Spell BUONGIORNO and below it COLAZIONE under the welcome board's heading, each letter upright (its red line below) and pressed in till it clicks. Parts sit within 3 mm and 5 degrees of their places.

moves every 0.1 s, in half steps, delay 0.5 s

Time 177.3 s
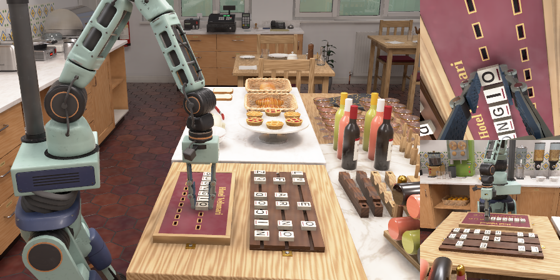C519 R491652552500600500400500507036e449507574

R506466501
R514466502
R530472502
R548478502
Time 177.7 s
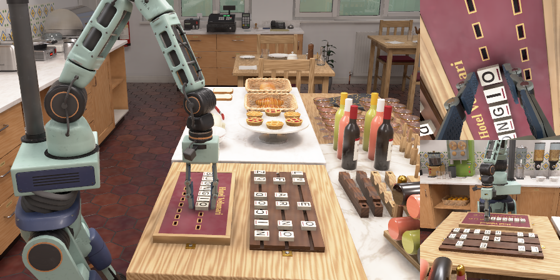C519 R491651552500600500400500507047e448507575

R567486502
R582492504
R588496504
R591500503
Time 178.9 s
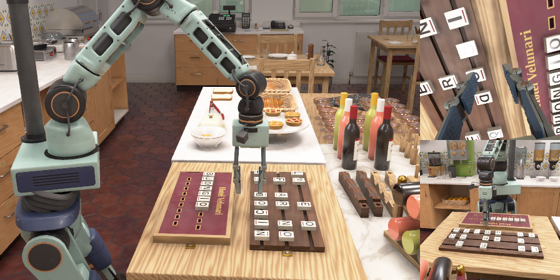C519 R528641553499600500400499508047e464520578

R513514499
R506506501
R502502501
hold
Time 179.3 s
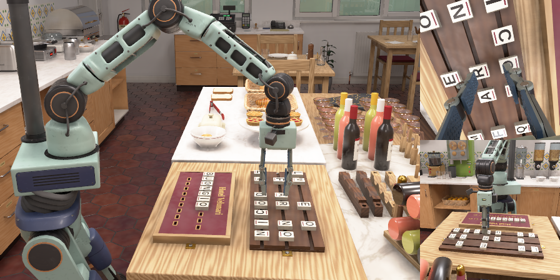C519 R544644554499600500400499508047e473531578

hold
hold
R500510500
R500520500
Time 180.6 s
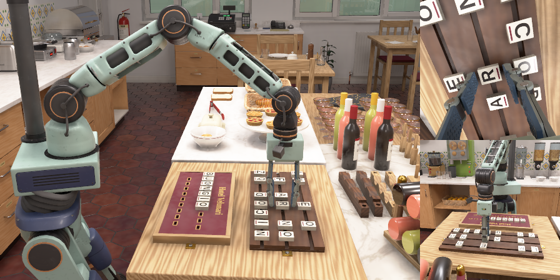C519 R547652554500600500400500508047e476535577

hold
hold
hold
R500498500
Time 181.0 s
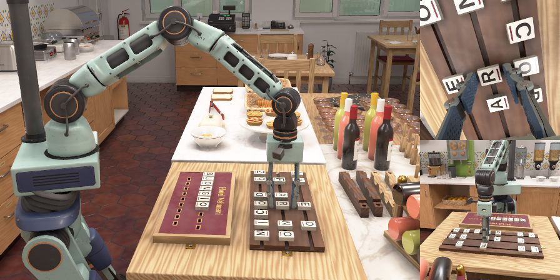C519 R547653554500600500400500508046e476536577

R500486500
R498472499
R492464499
R482462496
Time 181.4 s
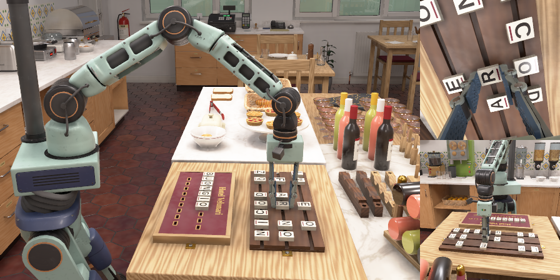C519 R547653554500600500400500509035e476536577

R466466493
R450474489
R430484484
R416492482
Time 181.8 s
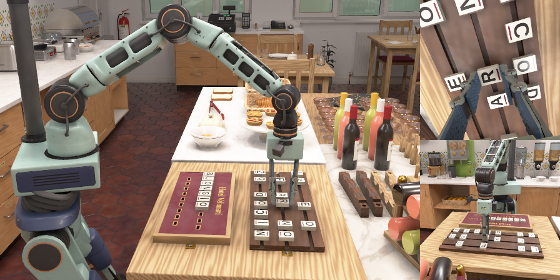C519 R547650554500600500400500509035e475534577

R408496481
R410498481
R410500481
R407502482
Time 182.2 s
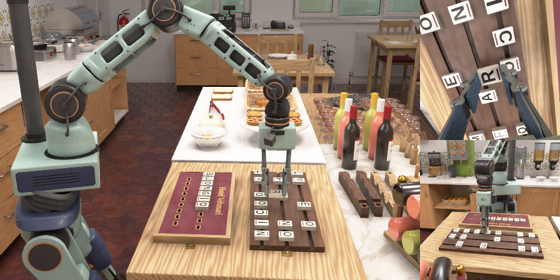C519 R538642552500600500400501508035e467523577

R407504482
R412506482
R422514483
R439520486
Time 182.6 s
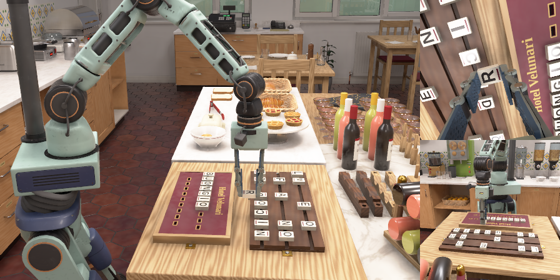C519 R518641548501600500400501508035e456512575

R460524491
R474524495
R487516499
R496508500
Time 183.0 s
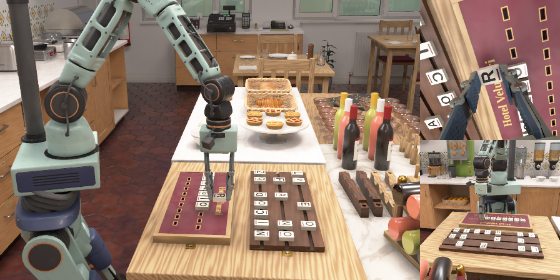C519 R498642545501600500400501508035e447506572

R500504500
hold
hold
hold
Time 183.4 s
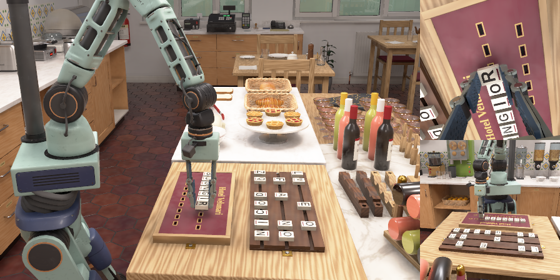C519 R491647543500600500400500508035e447506571

R500502500
R502504501
R502508501
R503510499
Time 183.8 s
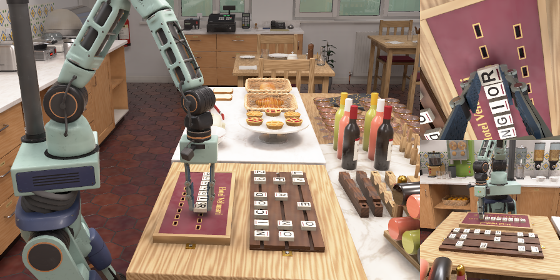C519 R490648543500600500400500508035e448506571

R501514498
R500516500
R500518500
R500518500
R502522501
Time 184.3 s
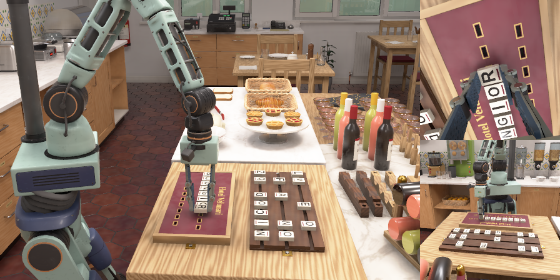C519 R490649543500600500400500508035e449507571

R502528501
hold
R502526501
R502512501
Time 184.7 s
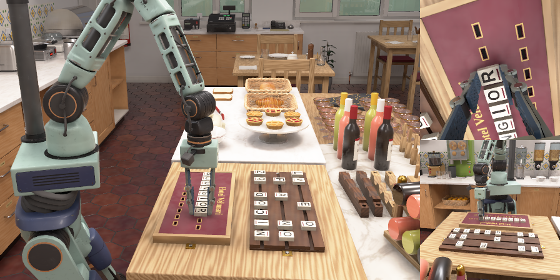C519 R490651543500600500400500508035e450508570

R502500501
R502496501
hold
hold
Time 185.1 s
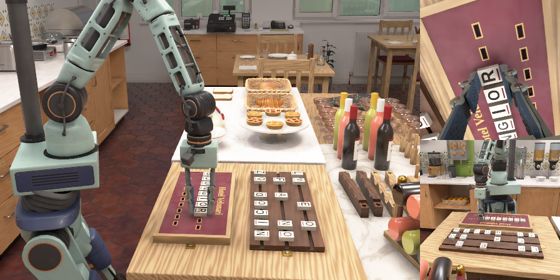C519 R490651543500600500400500508035e451508570

R500500500
hold
hold
hold
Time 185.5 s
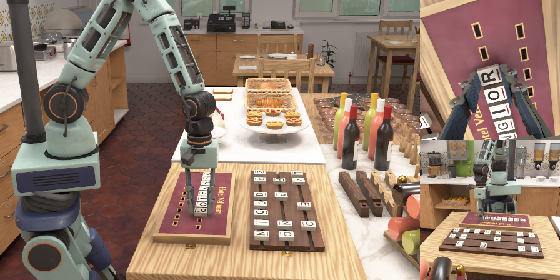C519 R490651543500600500400500508035e450508570

R500500500500500500512
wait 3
R500494500
R500482500
R504472500
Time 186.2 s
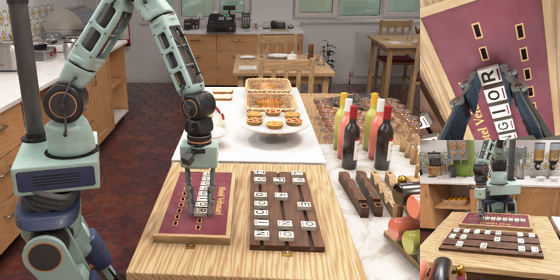C519 R490651543500600500400500508041e450508570

R510466498
R520468494
R535476490
R556482483
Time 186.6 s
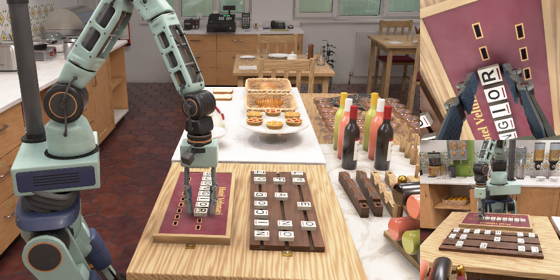C519 R490650543500600500400500508047e450508570

R574488476
R582496473500498500500
R588500474
R591500473
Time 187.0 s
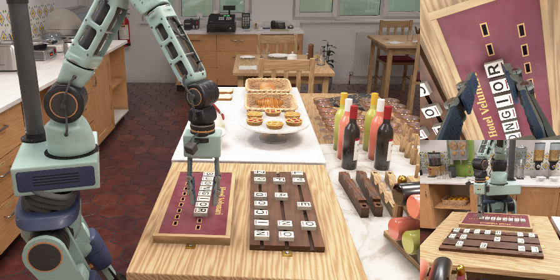C519 R493643542500600500400500508047e446505571

R588500474
R587502473
R586504475
R583508476
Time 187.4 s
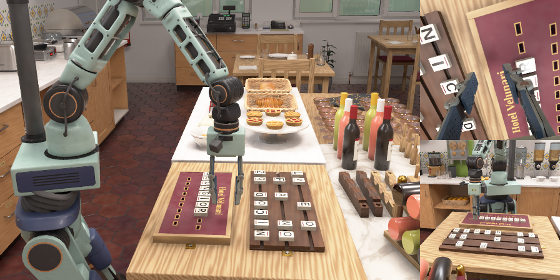C519 R512641536499600500400499508047e456513570

R571512479
R554516483
R535520490
R520518494
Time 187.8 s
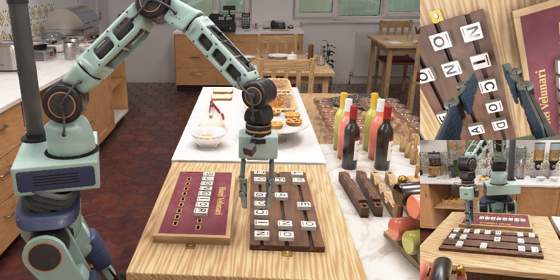C519 R529641531499600500400499508047e465520568

R510510498
R504504500
hold
hold
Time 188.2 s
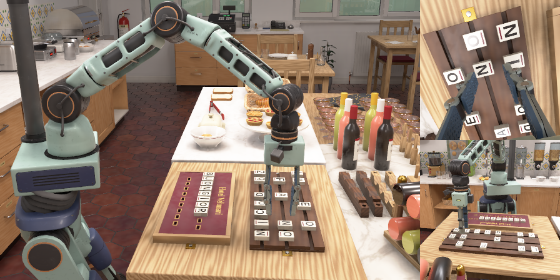C519 R543644526499600500400499508047e474532564

hold
R499510502
R499520502
R500524500
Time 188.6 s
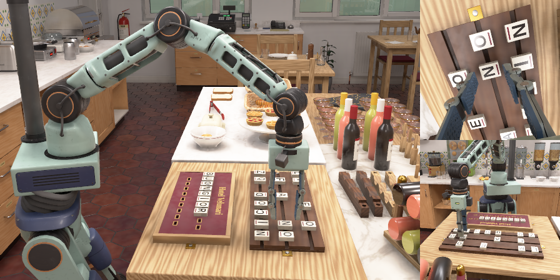C519 R545647526500600500400500508047e476535563

R501522498
R500516500
R500510500
R500506500
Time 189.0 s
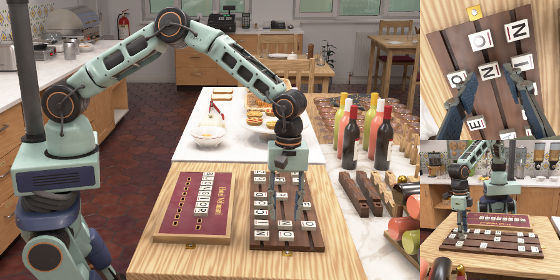C519 R545648526500600500400500508047e477535563

hold
hold
R500498500500500500479
hold
